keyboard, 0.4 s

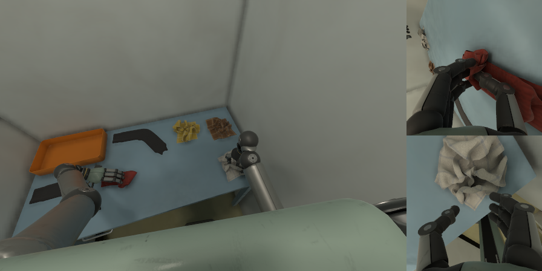R 177 720 328, -1 100 1, 90 1 -44, 57, tips 0 -38 145, 23 37 147, 0 37 147, -23 37 147. L -453 797 278, 75 65 9, -65 76 -7, 3, tips 0 7 143, 23 -6 145, 0 -13 147, -23 -5 145. Base. Head -9 54. Camera 1625, 0 81 58, 100 0 0

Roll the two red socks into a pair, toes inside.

L> a7 f2 k1 j6 x3
